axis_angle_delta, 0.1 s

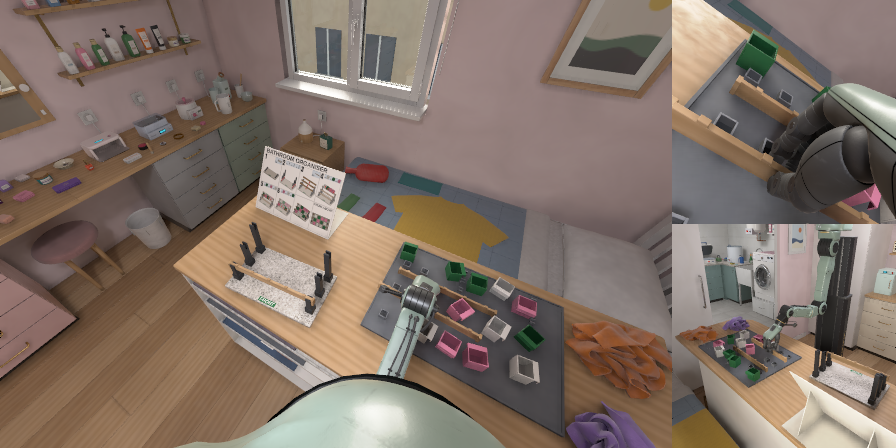R 598 -70 64, 3 -1 -100, 96 -27 3, 2, tips 19 46 148, 31 67 150, 8 68 149, -13 49 73. Base. Camera 104 27 904, 64 24 -73, 35 -94 0

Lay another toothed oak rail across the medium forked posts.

position: 1.4 3.6 3.1; rotation: 0.00 0.12 0.99 0.5; gripper: 0.0; thumb: 0.3 2.1 -0.7; index: -0.2 -1.1 -0.4; middle: -0.1 -0.9 -0.4; ring: 0.0 0.1 -0.2
